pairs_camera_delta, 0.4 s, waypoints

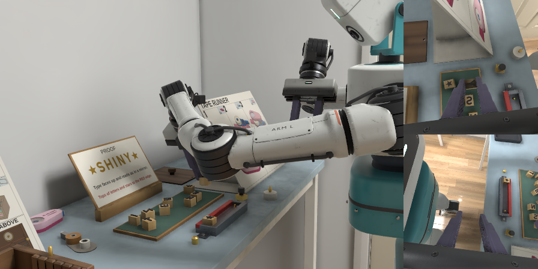R 249 19 1053, -21 94 -28, -88 -6 47, 40. L 7 112 1171, 28 80 52, 88 0 -47, 25. Base. Camera 391, -3 -98 -18

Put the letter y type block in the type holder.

R: position x=+0 y=+0 z=+0 | L: position x=+3 y=-7 z=-34 rotation rx=-17.0 ry=-29.7 rz=-9.9 grip=-24 | base forward=+0 left=+0 turn_left=+0.0
